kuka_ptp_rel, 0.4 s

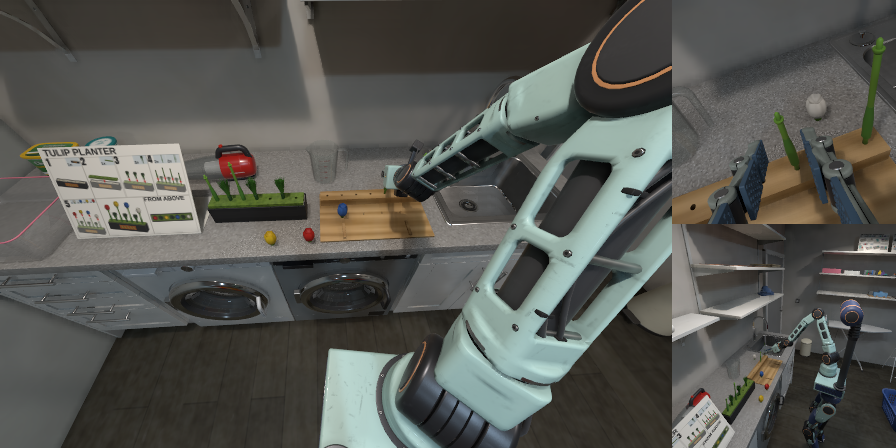R joints 32 25 37 129 20 -28 151, 626 8 174, 83 2 -56, 2 -100 0, 36. Torso joints 430. Base. Camera -3 141 652, 64 6 -77, 9 -100 0

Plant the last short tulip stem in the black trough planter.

PTP_REL {A1 -1.06, A2 2.13, A3 -0.83, A4 -1.92, A5 0.33, A6 -0.16, A7 -1.11}
GRIP(27.8)
